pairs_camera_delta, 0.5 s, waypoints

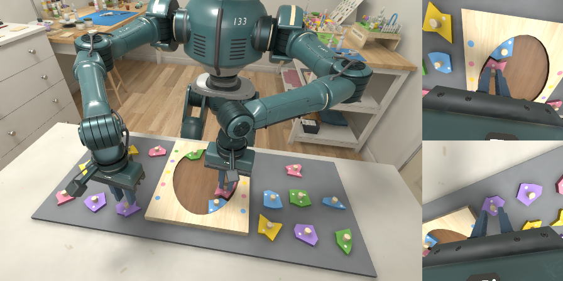R -212 141 550, -4 75 66, -96 -22 18, 24. L 40 116 586, -4 76 65, -96 -20 17, 12. Base. Camera 529, 4 -76 -65

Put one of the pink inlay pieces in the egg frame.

R: position x=-1 y=+2 z=-1 rotation rx=-0.4 ry=+0.2 rz=+0.4 | L: position x=+1 y=+3 z=+3 rotation rx=-0.1 ry=-0.1 rz=+0.1 grip=-12 | base forward=+0 left=+0 turn_left=+0.0
